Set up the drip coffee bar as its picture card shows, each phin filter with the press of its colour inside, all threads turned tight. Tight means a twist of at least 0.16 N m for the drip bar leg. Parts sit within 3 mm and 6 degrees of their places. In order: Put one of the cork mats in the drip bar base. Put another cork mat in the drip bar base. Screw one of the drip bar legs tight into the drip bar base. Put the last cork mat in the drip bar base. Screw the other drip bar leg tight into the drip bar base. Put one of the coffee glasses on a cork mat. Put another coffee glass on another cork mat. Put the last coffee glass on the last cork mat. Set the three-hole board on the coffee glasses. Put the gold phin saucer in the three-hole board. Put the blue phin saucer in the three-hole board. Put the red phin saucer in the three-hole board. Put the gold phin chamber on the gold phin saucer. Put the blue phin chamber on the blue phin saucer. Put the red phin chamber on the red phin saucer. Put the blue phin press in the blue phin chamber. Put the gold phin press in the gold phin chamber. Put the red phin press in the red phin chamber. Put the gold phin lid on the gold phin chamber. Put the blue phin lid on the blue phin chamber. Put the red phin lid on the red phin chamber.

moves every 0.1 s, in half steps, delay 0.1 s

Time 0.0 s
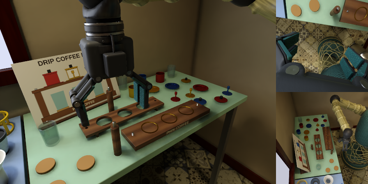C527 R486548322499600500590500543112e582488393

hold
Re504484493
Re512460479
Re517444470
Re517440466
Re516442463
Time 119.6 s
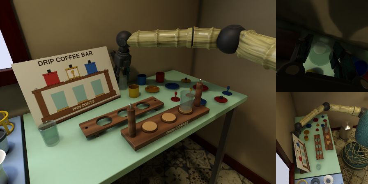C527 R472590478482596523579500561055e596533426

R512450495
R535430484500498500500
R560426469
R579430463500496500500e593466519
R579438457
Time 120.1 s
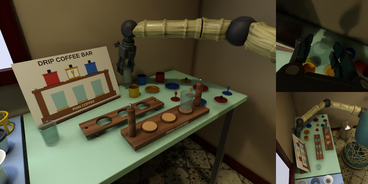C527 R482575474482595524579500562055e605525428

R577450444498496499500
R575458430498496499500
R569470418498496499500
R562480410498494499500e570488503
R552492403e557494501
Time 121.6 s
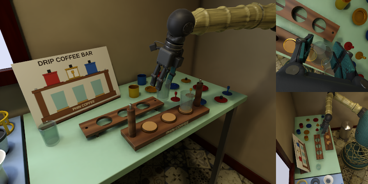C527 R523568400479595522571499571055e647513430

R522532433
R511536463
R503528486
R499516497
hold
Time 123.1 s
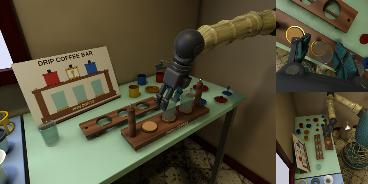C527 R526581389479595521570500572066e644517431

R498500499
hold
hold
hold
R500500500500500500483
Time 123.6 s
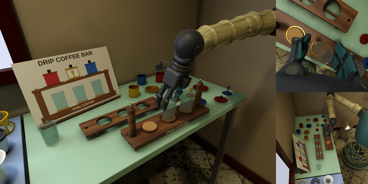C527 R526581389479595521570500572066e644517431

hold
hold
hold
hold
hold
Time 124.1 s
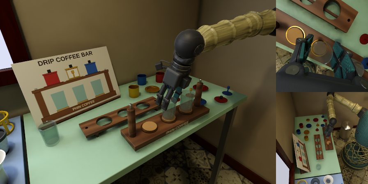C527 R526581389479595521570500572055e644517431

R501498498
R501496498
R501494498
hold
R501498498
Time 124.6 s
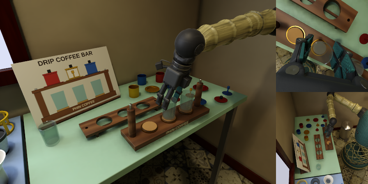C527 R526581389479595521570500572055e645517431

R501504498
R501504498500500500511
R500502500
hold
hold
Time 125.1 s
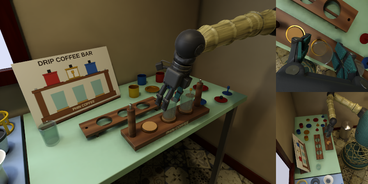C527 R526581388479595521570500572066e645517431

hold
hold
R501476498e504498500
R496452498500498500500
R480436495498498499500
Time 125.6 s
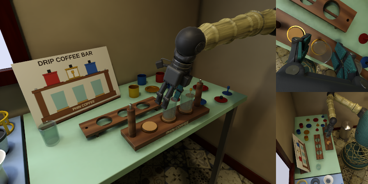C527 R526578388479595521570500572066e645517431

R458432490496496498500
R431444486497494496500
R410454483497492496503e410476489
R401462478496490494500e397484487
R400464477495488493504
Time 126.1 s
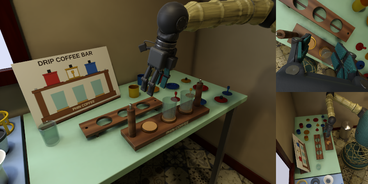C527 R510563385480597517566500576069e632508428

R399466479496488496500
R399470479496488496500
R397478478494486495500
R395484477495486493503
R395494477496486494500e395510464
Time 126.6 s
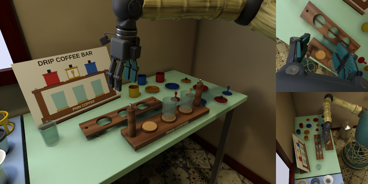C527 R482555380486599509556500583073e604505421

R395500477496486494500
R394510479496486494500
R396518480496486494500
R399528479496486494500
R401534480498488495500
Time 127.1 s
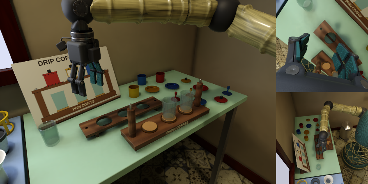C527 R454557374493600503545500590074e575508410

R401540478497488496500
R401542478497488496500
R402544481500490496500
R404546482500492496500
R419548484501492498500
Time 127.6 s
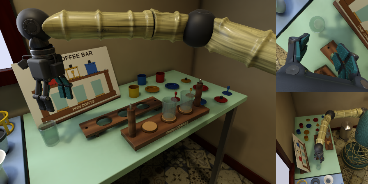C527 R427567369499600500535501594074e548517391

R439550488500494500500
R469542496502498501503
R489534499
R498518504
R499506502
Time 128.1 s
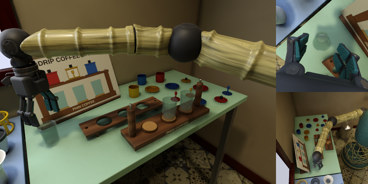C527 R416578366500600499532500595077e535526378

R500500500
R502500501
hold
hold
hold
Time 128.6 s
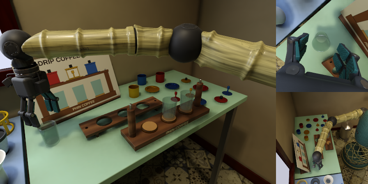C527 R416578367500600500532500595077e536526379

hold
hold
hold
R503500499
hold
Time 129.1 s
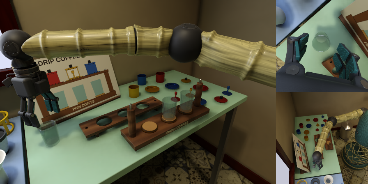C527 R416578367500600500532500595077e536526379

hold
hold
R499520497500498500493
R500542496
R499548497
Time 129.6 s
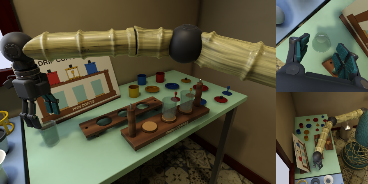C527 R417581366500600500531500595069e536527379

R500538500
R501530498
R501526498
R500516500
hold
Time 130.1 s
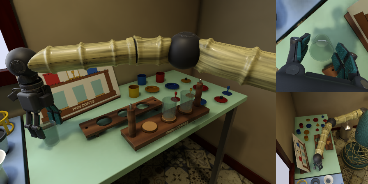C527 R416591366500600500531500595070e536532381

hold
R501500498500500500480
hold
R500500500
hold
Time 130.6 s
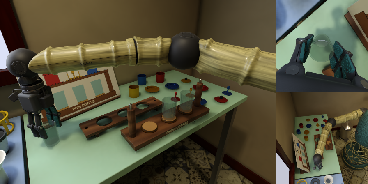C527 R417591366500600500531500595054e536533381

hold
hold
R504474502
R513450504
R542434514
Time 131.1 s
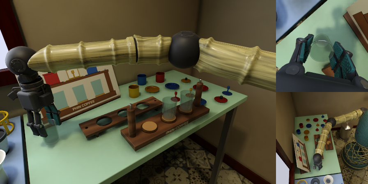C527 R417588366500600500531500595054e536532381

R570432526500498500500
R586434534498496499500
R592442534498496499500
R593446533499496497500
R596446536499496497500
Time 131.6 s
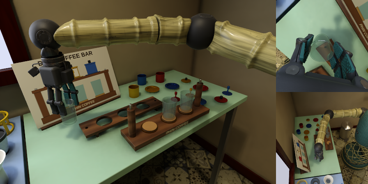C527 R437571373499600500529500596054e553520397

R598444537499496497500
R596446536498496499500
R595448533498496499500
R597448530499494497500
R602452524499494497500
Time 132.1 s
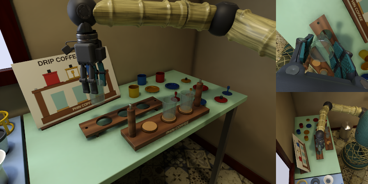C527 R463557382499600500525500597054e576512412

R606458516499496497500
R609470505499496497500
R609482491499496497500
R601504472499496497500
R592530458499496497500
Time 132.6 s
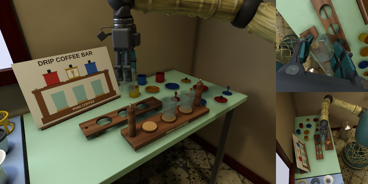C527 R491550383499600500521500598054e602507422

R572562458499496497500e547532523
R554584467498496499500
R532592480
R517584488498498499500
R505564494
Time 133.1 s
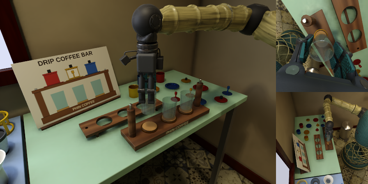C527 R506569374499600500517500598054e614515427

R501540498
R500518500
hold
hold
hold
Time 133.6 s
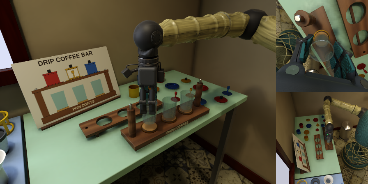C527 R507576374500600500517501599054e614519429

R501512498
R499524497
R499528497
R501522498500500500511
hold
